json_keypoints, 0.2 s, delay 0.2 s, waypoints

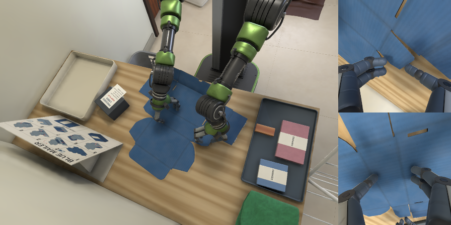R 596 -80 19, 3 16 -99, -95 31 2, 71, tips 0 -45 144, 12 43 145, -12 43 146. L 653 124 28, 35 -28 -90, -32 86 -39, 34, tips 0 28 131, 12 -23 130, -12 -23 130. Base. Camera 856 230 884, -28 -33 -90, -43 88 -19
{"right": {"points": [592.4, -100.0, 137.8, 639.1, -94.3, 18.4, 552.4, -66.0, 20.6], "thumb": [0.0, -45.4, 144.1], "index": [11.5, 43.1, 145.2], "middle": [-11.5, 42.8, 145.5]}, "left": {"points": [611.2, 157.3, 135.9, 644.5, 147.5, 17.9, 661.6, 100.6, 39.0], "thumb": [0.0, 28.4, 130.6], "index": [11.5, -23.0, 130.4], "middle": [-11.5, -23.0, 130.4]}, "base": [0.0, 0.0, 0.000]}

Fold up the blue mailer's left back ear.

{"right": {"points": [591.8, -100.6, 126.5, 640.7, -94.6, 6.7, 547.6, -65.6, 9.9], "thumb": [0.0, -53.0, 145.3], "index": [11.5, 41.7, 146.5], "middle": [-11.5, 42.9, 145.4]}, "left": {"points": [609.4, 141.5, 161.0, 644.7, 124.6, 45.9, 657.1, 90.8, 61.3], "thumb": [0.0, 21.4, 128.6], "index": [11.5, -23.2, 130.5], "middle": [-11.5, -23.2, 130.5]}, "base": [-0.1, -0.4, -0.001]}
